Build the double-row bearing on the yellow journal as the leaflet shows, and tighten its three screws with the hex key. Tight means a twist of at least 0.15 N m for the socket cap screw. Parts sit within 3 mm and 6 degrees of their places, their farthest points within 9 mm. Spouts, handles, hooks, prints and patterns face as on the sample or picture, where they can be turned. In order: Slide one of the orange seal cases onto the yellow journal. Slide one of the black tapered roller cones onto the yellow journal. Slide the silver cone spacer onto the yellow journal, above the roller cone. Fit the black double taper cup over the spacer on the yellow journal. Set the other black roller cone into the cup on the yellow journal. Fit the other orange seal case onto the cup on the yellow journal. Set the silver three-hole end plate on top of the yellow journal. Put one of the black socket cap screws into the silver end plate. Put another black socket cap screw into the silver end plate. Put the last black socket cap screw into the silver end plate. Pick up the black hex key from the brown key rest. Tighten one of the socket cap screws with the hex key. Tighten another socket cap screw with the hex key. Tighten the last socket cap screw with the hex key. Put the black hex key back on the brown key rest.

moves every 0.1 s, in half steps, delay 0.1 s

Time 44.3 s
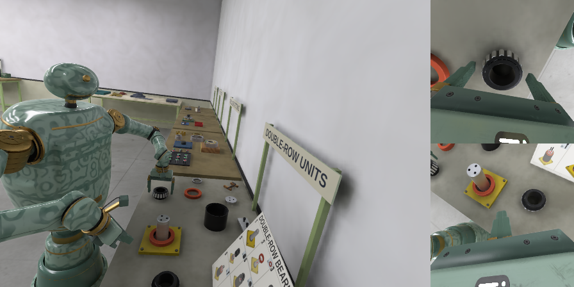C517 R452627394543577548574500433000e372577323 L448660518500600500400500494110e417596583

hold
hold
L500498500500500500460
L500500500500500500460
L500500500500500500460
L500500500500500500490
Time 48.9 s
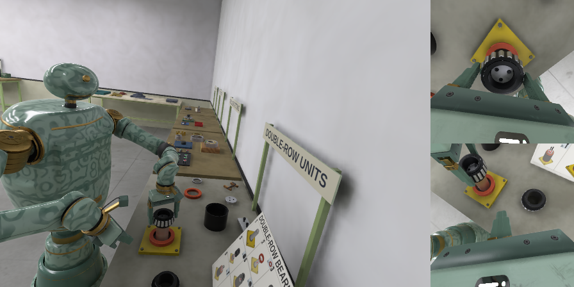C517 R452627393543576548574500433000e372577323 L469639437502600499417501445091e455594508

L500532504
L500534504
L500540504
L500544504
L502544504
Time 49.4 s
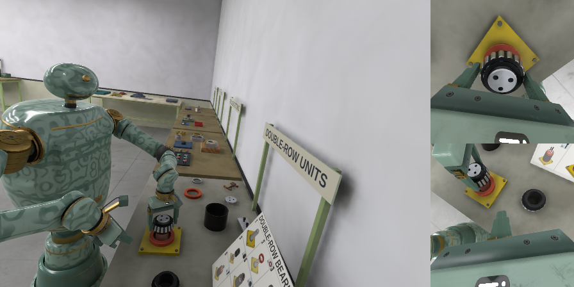C517 R452627394543576548574500433000e372577323 L470648437502600500417501445091e452599508

L502542504
L500534504
L500528504
L502522504
L502520504
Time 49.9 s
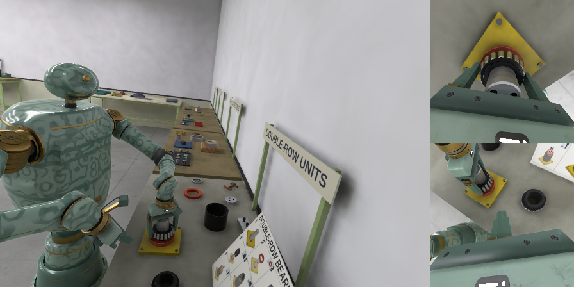C517 R452627394543576548574500433000e372577323 L470655437501600500417501445091e450603507

L502516504
hold
hold
hold
L502504504500500500514
L502500504
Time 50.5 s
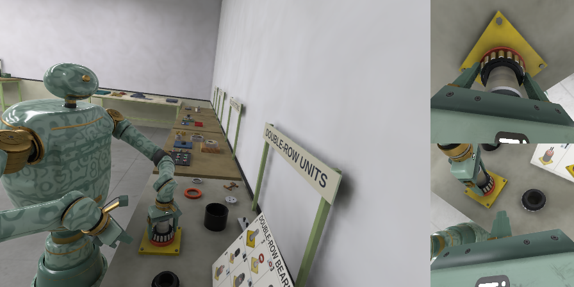C517 R452627394543576548574500433000e372577323 L470656437501600499417501445096e450604507

hold
hold
hold
L498498500
hold
hold
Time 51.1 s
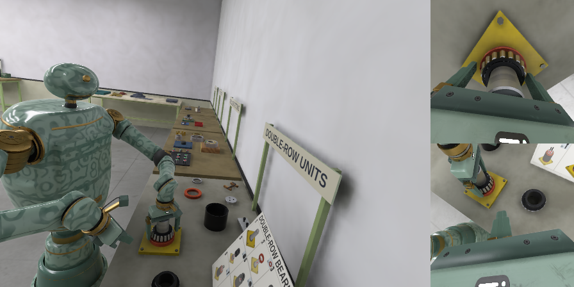C517 R452627394543577548574500433000e372577323 L470656437501600500417501445105e450604508

hold
L498478500
L496458506
L486448530
L475454558
L469470585502500500500e507490586
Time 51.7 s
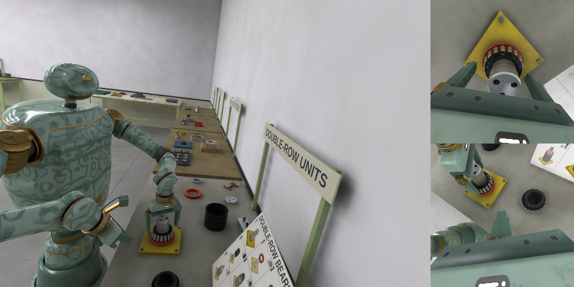C517 R452627393543576548574500433000e372577323 L468648441502600499417501445105e453599515

L468488603
L472498612
L478502614500500502479
L486502616
L492504618502500500500e460500609
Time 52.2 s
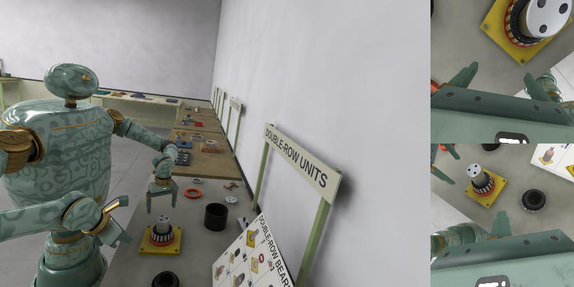C517 R452627394543576548574500433000e372577323 L461645468502600499417501445084e450598543

L500504616e452498603
L506506616e446492599
L514504614e442484593
L520506614e441482583
L526504612
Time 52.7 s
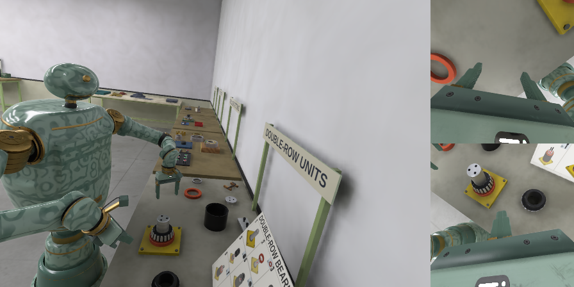C517 R452627394543576548574500433000e372577323 L463646498502600499417501445084e435595568

L530506611
L536504607
L538504607
L542504605
L546504603
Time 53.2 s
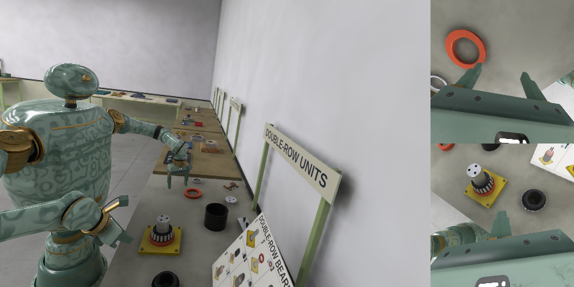C517 R452627394543576548574500433000e372577323 L472648527502600500417501445084e423588582

L548504601
L548502603
L548504603
L548504601
L544502599500500500500
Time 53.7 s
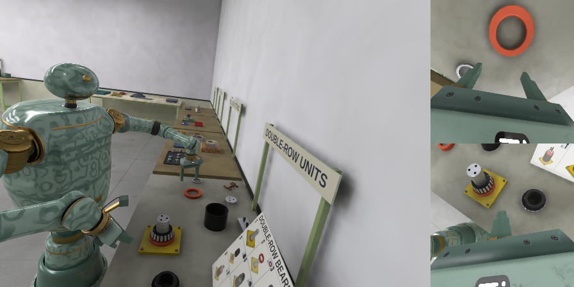C517 R452627394543576548574500433000e372577323 L484649551501600500417501445084e419586585

L538502597
L527502580
L517500558
L508500530
hold
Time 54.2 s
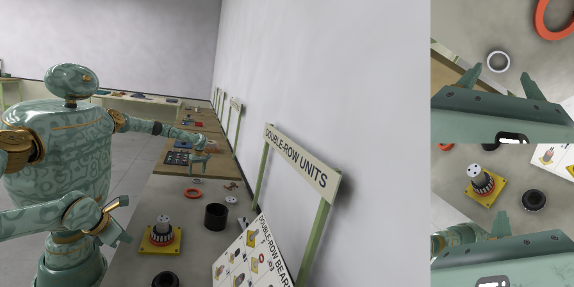C517 R452627394543577548574500433000e372577323 L493649575501600499417501445084e421586584

hold
hold
L502518498
L506536496
L506548494
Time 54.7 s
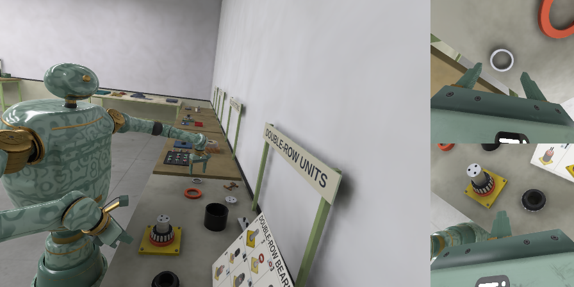C517 R452627394543576548574500433000e372577323 L493652575501600500417501445084e422588583

L506548496
L504544498
L500536500
L498520500
L500506500
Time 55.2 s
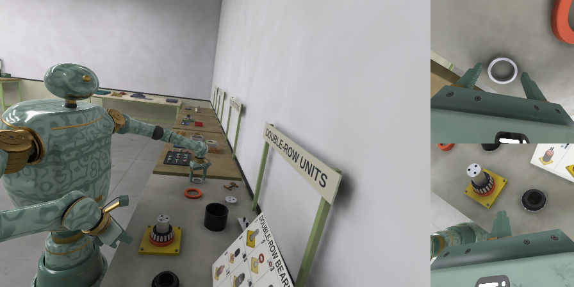C517 R452627394543577548574500433000e372577323 L495663574501600500417501445084e423592580

L500500500
hold
L498498500500498500460
L498498500500498500460
L500500500500500500460
L500500500500500500460
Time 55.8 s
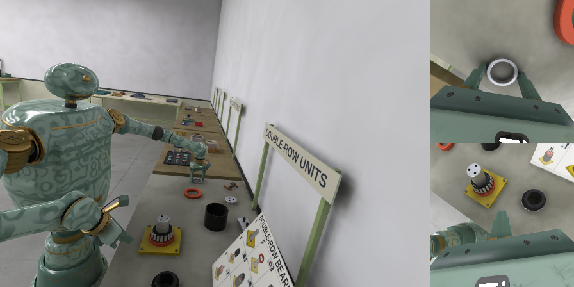C517 R452627394543577548574500433000e372577323 L495663574501600500417501444062e423592580

L500500500500500500490
L500500500500500500490
L498500500500500500490
hold
hold
L500500500
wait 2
L498482494
L496464484
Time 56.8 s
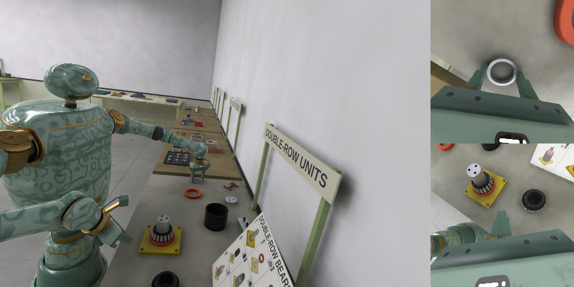C517 R452627394543577548574500433000e372577323 L495662573501600500417501444061e423592581

L491454456
L485454426
L482458406
L482464400
L482468396
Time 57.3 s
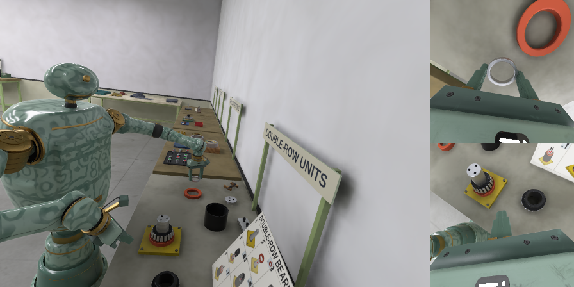C517 R452627394543577548574500433000e372577323 L491651555502600500417502444061e423589582

L480470396
L480470396500502500500
L482472396
L482474396
L482474396
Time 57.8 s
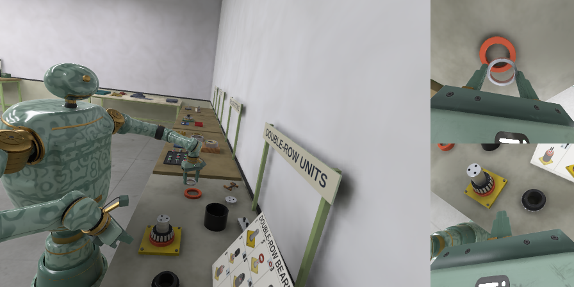C517 R452627394543577548574500433000e372577323 L486644527502600500417502445061e431590575

L482474396
L480476396
L480478396
L482478396
L482478396
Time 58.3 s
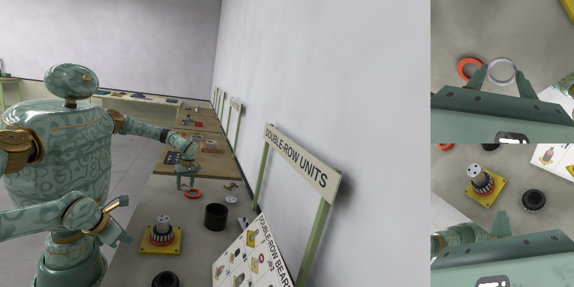C517 R452627394543577547574500433000e372577323 L481639502502600500417502445061e440591565

L480478396
L480478396e541496423
L480480396e537496417
L480482394e533492413
L480484394e529488410
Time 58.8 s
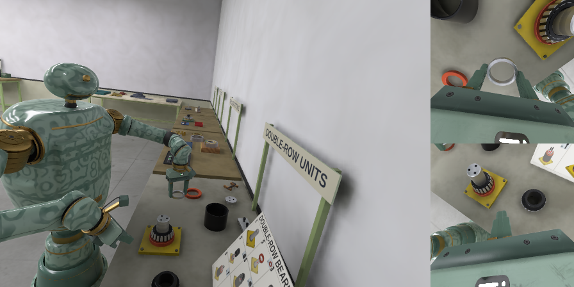C517 R452627394543577547574500433000e372577323 L476633472501600501417502445061e454588540

L482484394e523488408
L482486396e518490406
L480490398e510492406
L482494402e504496408
L485500420
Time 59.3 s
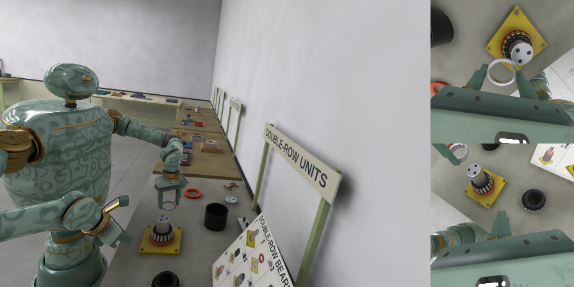C517 R452627394543577547574500433000e372577323 L471631445501600501417502445061e458586515

L489506444498500500500
L494504472
hold
hold
hold
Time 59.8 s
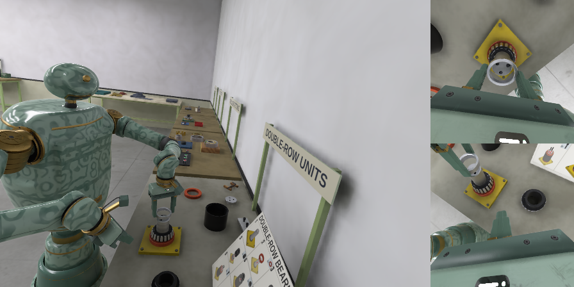C517 R452627394543577548574500433000e372577323 L469632437502600500417501445061e457586508

L502508502
L502520502
L500526502
L498526500
L500524500
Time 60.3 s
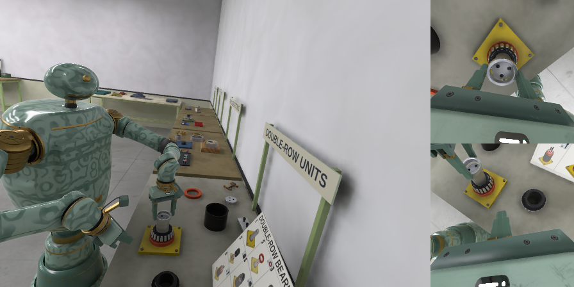C517 R452627394543577548574500433000e372577323 L470636437502600500417501445061e456588508

L500524502
L500524502
L500524502
L500524502
L500524502
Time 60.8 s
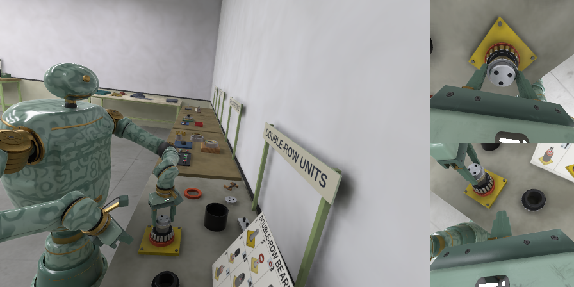C517 R452627393543576548574500433000e372577323 L470643437501600500417501445061e455593508

L500520502
L502518502
L502516502
L502514502
L502508502
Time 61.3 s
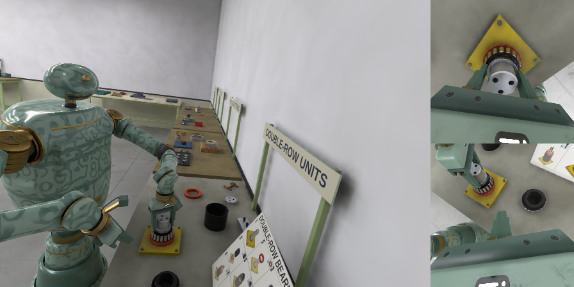C517 R452627393543576548574500433000e372577323 L470648437501600500417501445061e453597508

hold
hold
L502502502500500500513
L502500502
L500498500
L498496500
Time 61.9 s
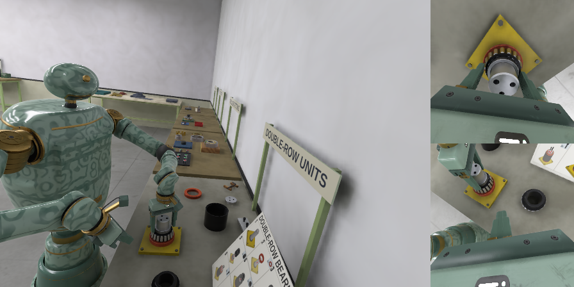C517 R452627394543577548574500433000e372577323 L470649437501600500417501445074e453597508

hold
hold
hold
hold
L498480502
L492462508
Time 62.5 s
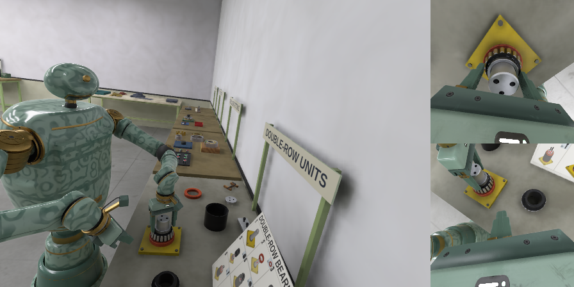C517 R452627394543577548574500433000e372577323 L470647437501600500417501445074e454596508

L476454530e511478532
L457458555e511480558
L455464579e509480580
L467470591e505480590
L496476594502500500500e499482588
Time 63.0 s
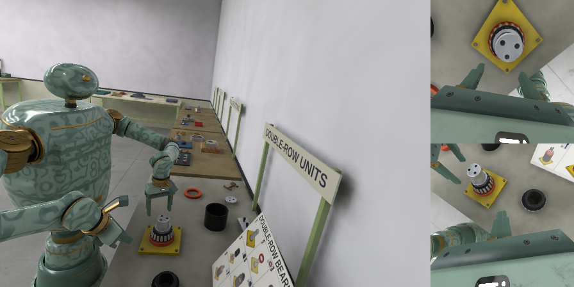C517 R452627394543576548574500433000e372577323 L461637452502600499417501445074e456590525

L529478590e493482582
L559478575e491484562
L579480559e493488540
L587482547e498490520
L585482541e500490510
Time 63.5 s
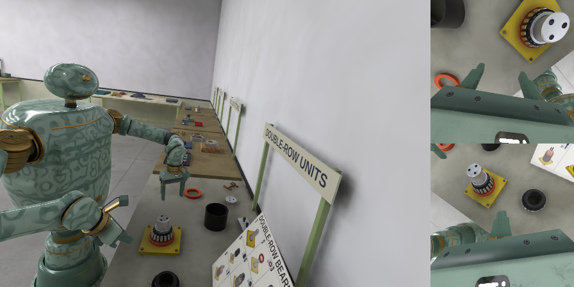C517 R452627394543577548574500433000e372577323 L477631470501600500417501445074e455587539

L565482535
L542486529
L520492518
hold
hold
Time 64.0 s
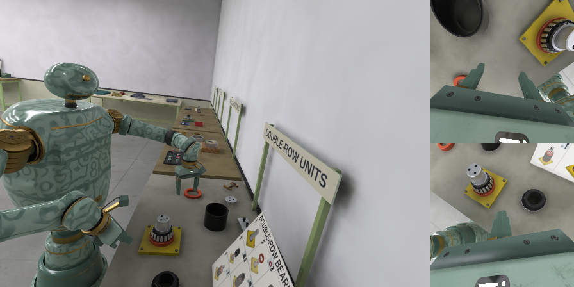C517 R452627394543577548574500433000e372577323 L487629476501600500417501445074e455585541

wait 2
B500500499
B502504491
B504510476
B507517459
B510523445
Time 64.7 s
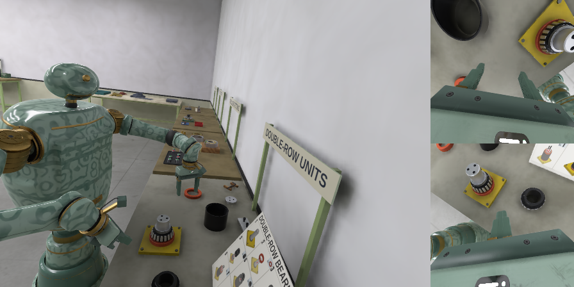C517 R451627392545576546572500430000e369577324 L488628474502600500415502447074e458585539

B513527435
B514529431
B513529431
B512527436
B510523446
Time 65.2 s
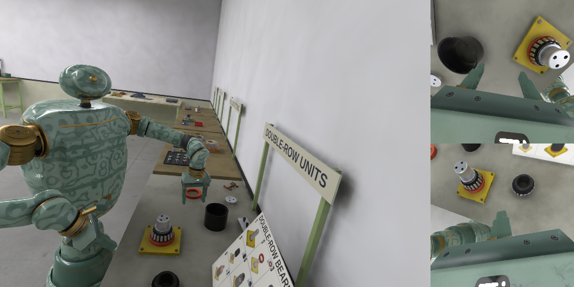C517 R442627385554577535554500416000e346577337 L497629456502600500405501468074e482585526

B508517460
B504509477
hold
hold
hold
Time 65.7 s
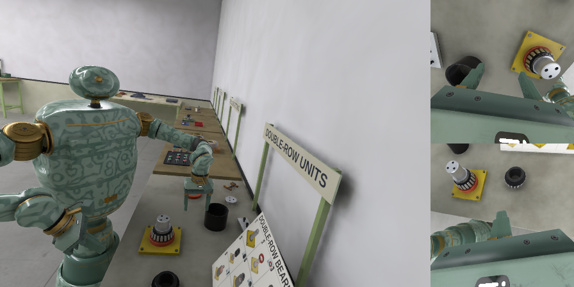C517 R437627382558576528543500410000e335577346 L500629445502600500402501480074e494585517

hold
hold
hold
hold
L510500516
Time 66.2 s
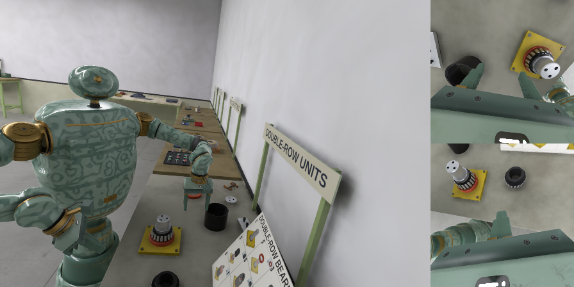C517 R437627382558576528543500410000e335577346 L500629445502600500402501480074e494585517

L521504534500500500535
L535506559
L545508575
L553508583
L555510585
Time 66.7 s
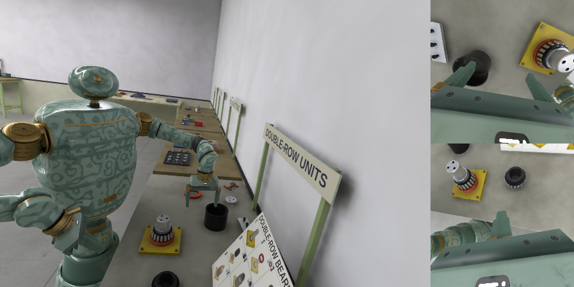C517 R437627382558576528543500410000e335577346 L508630458502600499402501480109e494586531

L555510585
L551508581502500500500e487506556
L541506565
L527504546
L514502524
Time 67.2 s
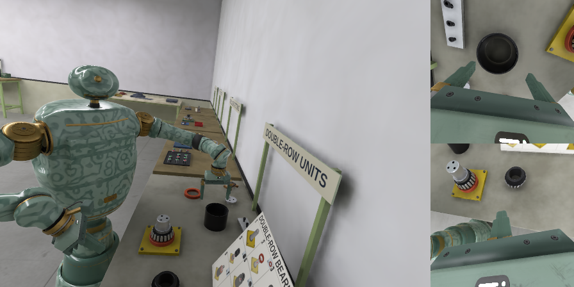C517 R437627382558576528543500410000e335577346 L521632478501600500402501480109e491587545

hold
L500500500
hold
L500502500
L500516500
L502532500
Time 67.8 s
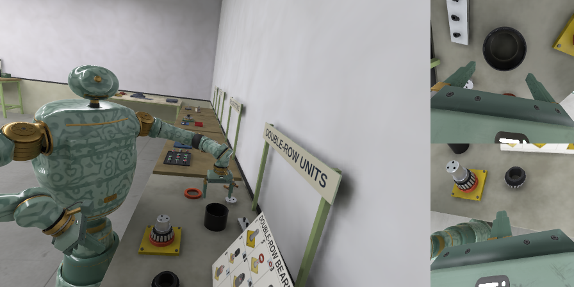C517 R437627382558577528543500410000e335577346 L522633480501600500402501480109e491588545

L502546500
L502554500
L502550498
L502542494
L502530488
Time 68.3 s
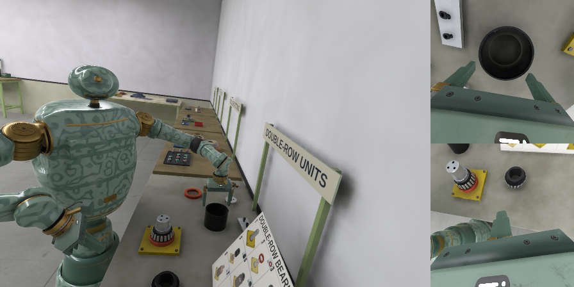C517 R437627382558577528543500410000e335577346 L523645480501600500402501480109e489594544

L502520484
L502512480
L502510478
L504510478
L504510480
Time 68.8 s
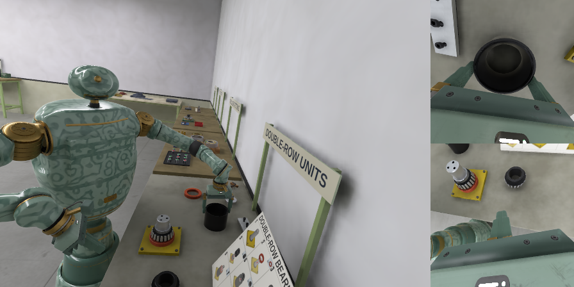C517 R437627382558577528543500410000e335577346 L524650475501600500402501480109e489596540

L502506488
hold
hold
L500498502500500500460
L500498500500500502460
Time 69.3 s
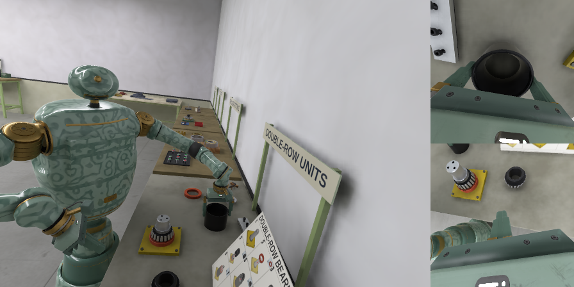C517 R437627382558577528543500410000e335577346 L524652472501600500402501480108e489597537

L500498500500500500490
L498498500500500500490
L498498500500500500490
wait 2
L496478498
L488456494
